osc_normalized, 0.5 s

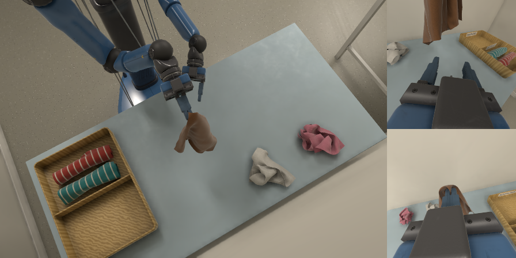R 616 9 445, 96 -9 -26, -9 -100 0, 2. L 465 86 206, 77 -58 -26, -61 -79 -3, 60. Base. Camera 932 -107 1318, -29 12 -95, 49 87 -4

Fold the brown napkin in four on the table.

[0.042, 0.188, 0.002, -0.001, -0.002, -0.260, 0.96, 0.179, -0.195, 0.142, -0.082, -0.104, 0.155, 0.01, 0.000, 0.000, 0.000]
